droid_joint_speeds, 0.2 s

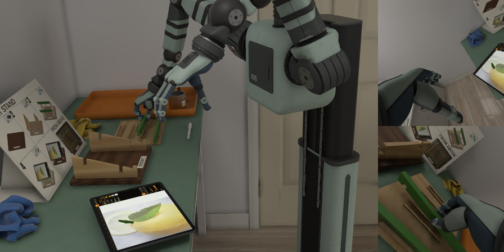R joints 144 49 -45 112 -24 18 -43, 358 -527 59, 1 1 -100, 93 -36 0, 6, tips 13 29 105, 18 48 106, 4 47 105, -11 46 103. L joints 162 -16 -49 113 -51 -20 -2, 467 311 380, 0 0 -100, -100 0 0, 81, tips 13 10 103, 18 -89 104, 3 -89 105, -11 -90 102. Torso joints 751. Base. Camera 734 1133 688, -30 -88 -37, -94 34 -6

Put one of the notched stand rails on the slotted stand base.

[0.39, -0.42, -0.35, 0.22, -0.06, -0.23, 0.17, 1.00, 0.000, 0.000, 0.000, 0.000, 0.000, 0.000, 0.000, 0.000, 0.000, 0.000, 0.000, 0.000, 0.00, 0.00, 0.00, 0.00, 0.00, 0.00, 0.00, 0.00, 0.000, 0.000, 0.000, 0.000, 0.000, 0.000, 0.000, 0.000, 0.000, 0.000, 0.000, 0.000, -0.001, 0.000, 0.000, 0.00]
